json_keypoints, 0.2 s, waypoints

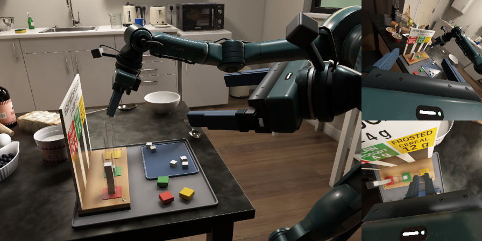R 693 -240 168, 42 5 -91, 11 -99 0, 15. L 481 116 316, 74 -63 -22, -60 -78 20, 110. Base. Camera 572 501 454, -9 -91 -40, -99 10 -2
{"right": {"points": [642.4, -245.1, 276.8, 691.2, -221.9, 168.2, 695.1, -257.2, 168.2]}, "left": {"points": [391.9, 191.9, 343.0, 442.1, 65.8, 329.2, 520.0, 166.6, 303.2]}, "base": [0.0, 0.0, 0.000]}

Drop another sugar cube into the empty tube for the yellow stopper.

{"right": {"points": [651.3, -245.3, 270.3, 701.4, -223.8, 162.0, 704.8, -257.0, 162.2]}, "left": {"points": [391.8, 191.8, 343.1, 441.9, 65.6, 329.2, 519.9, 166.4, 303.3]}}
